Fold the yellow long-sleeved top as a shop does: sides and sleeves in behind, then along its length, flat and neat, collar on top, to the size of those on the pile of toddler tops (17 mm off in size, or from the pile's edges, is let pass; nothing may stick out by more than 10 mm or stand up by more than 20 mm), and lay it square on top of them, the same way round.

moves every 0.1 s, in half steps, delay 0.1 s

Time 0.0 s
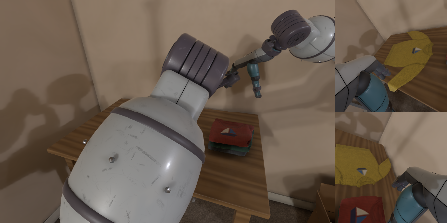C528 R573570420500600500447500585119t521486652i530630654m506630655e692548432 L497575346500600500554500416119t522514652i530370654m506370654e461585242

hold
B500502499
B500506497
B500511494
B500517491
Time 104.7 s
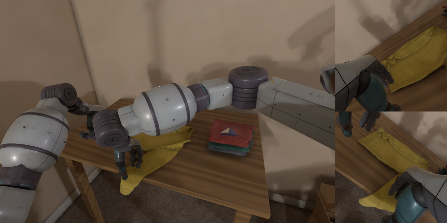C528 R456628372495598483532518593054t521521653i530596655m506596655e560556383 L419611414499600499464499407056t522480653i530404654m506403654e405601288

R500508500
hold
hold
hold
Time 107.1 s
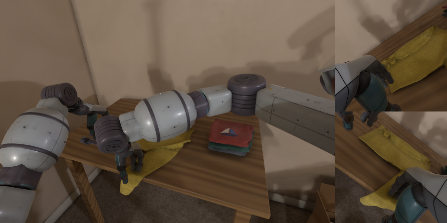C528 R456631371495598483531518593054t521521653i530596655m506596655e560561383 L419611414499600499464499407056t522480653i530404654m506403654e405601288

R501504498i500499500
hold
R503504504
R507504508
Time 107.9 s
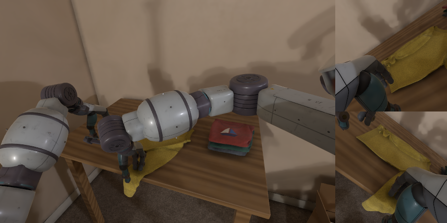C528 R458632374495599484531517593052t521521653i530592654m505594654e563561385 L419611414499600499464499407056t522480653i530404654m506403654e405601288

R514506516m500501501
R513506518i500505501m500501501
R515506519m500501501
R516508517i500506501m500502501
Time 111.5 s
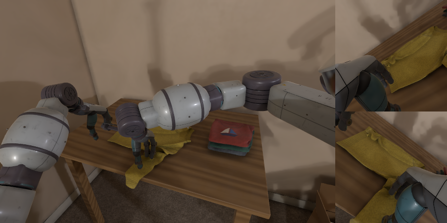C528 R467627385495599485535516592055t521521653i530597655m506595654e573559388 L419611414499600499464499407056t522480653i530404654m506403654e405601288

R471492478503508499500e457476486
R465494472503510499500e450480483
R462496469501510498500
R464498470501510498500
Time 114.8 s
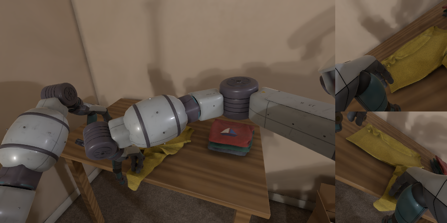C528 R454632371495599490548511587054t521521653i529595654m506595654e553561380 L419611414499600499464499407056t522480653i530404654m506403654e405601288

R495504518i500501501m500500501
R493504521
R493504521i501502501m500501501
R493506521
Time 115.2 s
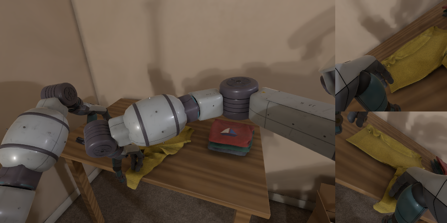C528 R453632374496599490549511587053t521521653i529594654m506594654e552561380 L419611414499600499464499407056t522480653i530404654m506403654e405601288

R493506521i501503501
R493506521
R495506522
R495506522i501504500m500502500
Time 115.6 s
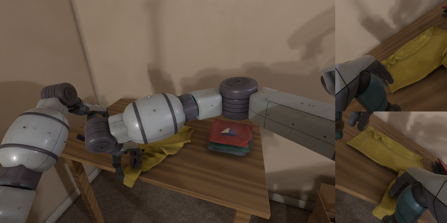C528 R452632378496599490549511587053t521521653i530593655m506594655e552562379 L419611414499600499464499407056t522480653i530404654m506403654e405601288

R495506522
R493506521i501505500
R493504521
R495506522
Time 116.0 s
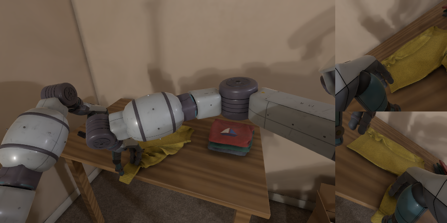C528 R451632383496599490549511587054t521521653i530595654m506595654e552562379 L419611414499600499464499407056t522480653i530404654m506403654e405601288

R494506524
R494506524
R493506521i500503501
R493506521
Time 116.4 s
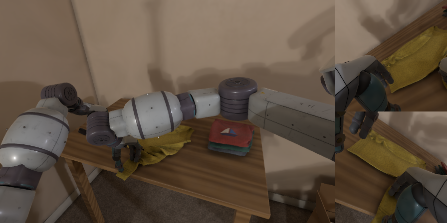C528 R449632387496599490549511587054t521521653i530596654m506596654e551562379 L419611414499600499464499407056t522480653i530404654m506403654e405601288

R495506522
R495506522
R495506522
R495506522i500502500
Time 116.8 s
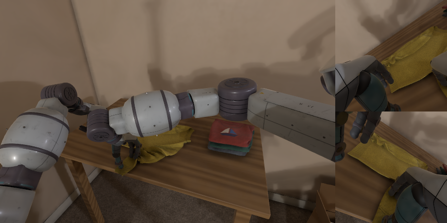C528 R448632392496599490549511587054t521521653i530596655m506596654e551562378 L419611414499600499464499407056t522480653i530404654m506403654e405601288

R496506520
R496506512
hold
hold
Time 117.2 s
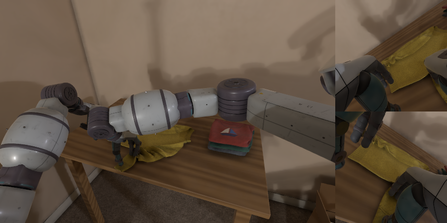C528 R447632395496599490549511587054t521521653i530595655m506596654e550562378 L419611414499600499464499407056t522480653i530404654m506403654e405601288

Rm499500500
R498506499
R496504495
R493504492m500500501
R491504491i501501500
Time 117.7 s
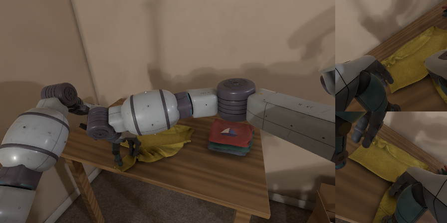C528 R447632394495599490549511587055t521521653i530597655m505596654e550562378 L419611414499600499464499407056t522480653i530404654m506403654e405601288

R492502489m501499500
R492502489i501499500
R495502493i500498500
R497502496
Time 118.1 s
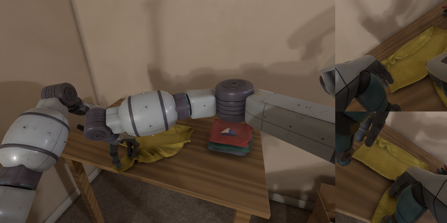C528 R445632392495599490549511587055t521521653i530597655m506595655e548562377 L419611414499600499464499407056t522480653i530404654m506403654e405601288

Ri500498500
Ri500498500
hold
Ri500498500 Lt500499500m500501500
R500498500 L496500500501500498500t500496500i499504500m500504500
R500494500 L491500500504502497500t500495500i499505500m500505500
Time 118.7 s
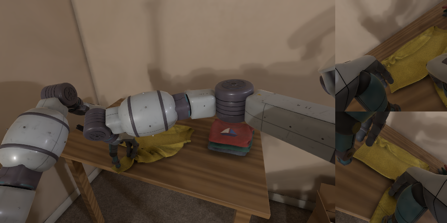C528 R445632392495599490548511587054t521521653i530595655m506595655e548562377 L418611414500600499464499407054t522479653i530404654m506405654e405601288

R500484500 L484498500505504498500
R502474501502498501500i500501500 L477496501506504497500t500496500m500501500
R503468499 L474496498509506496500t500501500i501500500
R505464498502496501500 L474498493509508496500t500501500
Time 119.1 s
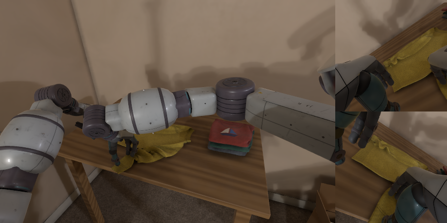C528 R446627392495599491548511587054t521521653i530595655m506595655e549560378 L414611414502600504461505408046t522475653i530408654m506408654e404602286

R510464498500494500500e516472508 L477500488509508496500t500501500i500501500m500501500
R519466503501492498500 L483502484510506494500i500501500
R529468509503488499500 L487502482510506494500
R538470509503486499500 L488504480509504496500
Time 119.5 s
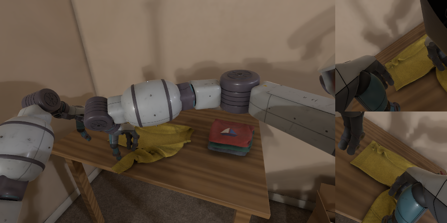C528 R449620392496600492542509590054t521521653i530595655m506595655e554555381 L410611411506599511457513411047t522476653i530409654m506409654e403603280

R547474514501484498500 L491504479508504498500
R555476516501484498500 L491506479508504498500
R559478518503484499500e570478526 L489506478507504495500
R559480518503482499500e569474523 L490508476507504495500
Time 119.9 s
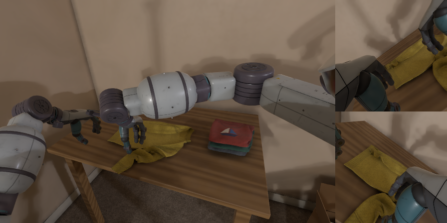C528 R461614396497600494531507595054t521521653i530595655m506595655e568550386 L408612407509598518455520413047t522476653i530409654m506409654e402606273

R557482517501482498500e567478520 L490508476507504495500
R555482516501484498500e566484517 L490508476509504496500
R553484515503484499500e565484514 L489506474509502496500
R552486514503484499500 L491508470507502495500
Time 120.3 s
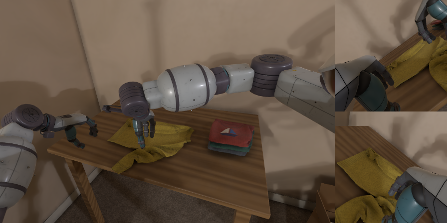C528 R473611399499600495518505598054t521521653i530595655m506595655e582546390 L406613402513596524453527416047t522476653i530409654m506409654e401608265

R552484514503484499500 L495508468508502493500
R552486512501486498500 L498510465510502494500
R552488512501486498500e564490507 L500510462510502494500
R552490514503486499500e570488505 L504510459510502494500
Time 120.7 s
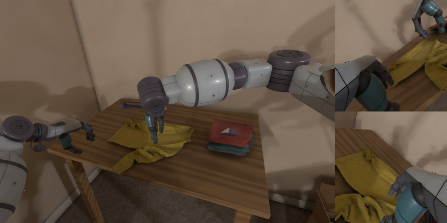C528 R484608402500600497507503600054t521521653i530595655m506595655e597544392 L406615394517594531454535419047t522476653i530409654m506409654e401611255

R553490515503486499500e569486503 L506512455510502494500
R553488515502486501500 L507512456510502494500
R553490515502486501500 L513514459508504493500e506514446
R553492515501486498500 L515514463509502491500
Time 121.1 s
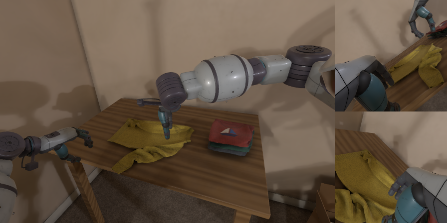C528 R496605405499600499496501600054t521521653i530595655m506595655e612542393 L408617385522590538454544423047t522476653i530409654m506409654e402614242

R552492514501486498500 L516514466511502492500
R549492515500486500500e567494493 L520516467510502494500
R549492515500488500500 L523518474510500494500
R547492514500488500500 L526518477511500492500
